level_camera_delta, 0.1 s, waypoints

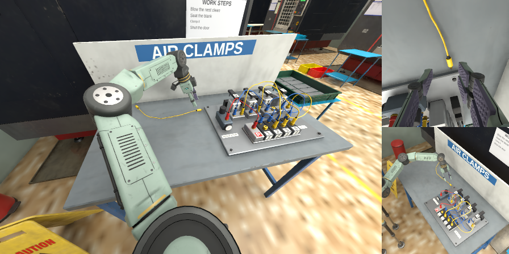R 19 400 633, 34 93 14, -2 -14 99, 45. Base. Head -4 44. Camera 490, 0 69 72, 100 0 0

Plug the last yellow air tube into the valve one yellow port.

R501499500500501501499 B500500500 E498497
